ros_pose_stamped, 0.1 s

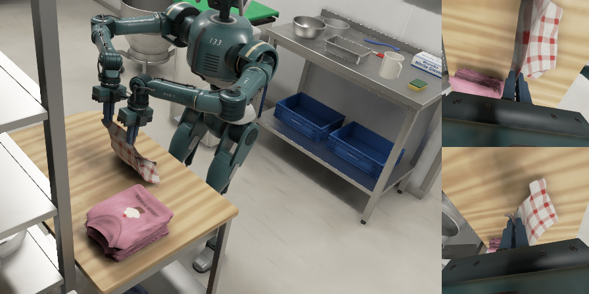R 513 -34 990, 17 18 -97, -98 1 -18, 4. L 508 98 978, 16 0 -99, -99 0 -16, 4. Base. Camera 1255 1126 1892, -62 -52 -58, -71 69 14
right_pose: {position: {x: 0.5125, y: -0.0342, z: 0.9898}, orientation: {x: -0.703, y: 0.700, z: 0.000, w: 0.125}}
right_gripper: {position: 0.0038}
left_pose: {position: {x: 0.5077, y: 0.0975, z: 0.9780}, orientation: {x: -0.704, y: 0.705, z: -0.058, w: 0.056}}
left_gripper: {position: 0.0039}
base: {forward: 0.0000, left: 0.0000, turn_left: 0.000}

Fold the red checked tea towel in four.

right_pose: {position: {x: 0.5124, y: -0.0342, z: 0.9902}, orientation: {x: -0.703, y: 0.699, z: -0.002, w: 0.129}}
right_gripper: {position: 0.0052}
left_pose: {position: {x: 0.5075, y: 0.0974, z: 0.9787}, orientation: {x: -0.704, y: 0.705, z: -0.059, w: 0.058}}
left_gripper: {position: 0.0008}
